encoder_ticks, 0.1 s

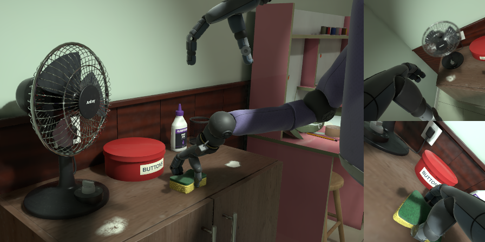R joints 17 26 -22 81 -4 -70 67, 500 -376 819, 0 0 -100, 72 -70 0, 44, tips 17 7 105, 26 67 107, 7 67 107. L joints 95 0 -83 91 -124 96 -93, 471 -79 1184, 0 0 -100, -100 0 0, 83, tips 17 11 104, 26 -92 107, 7 -92 107. Torso joints 453. Camera 573 556 1225, -6 -97 -24, -100 5 2
2244,2341,1802,2972,1997,1256,2805,44,17,7,105,26,67,107,7,67,107,3133,2046,1101,3081,636,3143,990,83,17,11,104,26,-92,107,7,-92,107,453

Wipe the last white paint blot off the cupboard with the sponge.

2186,2375,1823,3031,2011,1254,2809,29,17,15,105,26,63,106,7,63,106,3134,2046,1102,3082,636,3144,990,83,17,11,104,26,-92,107,7,-92,107,453
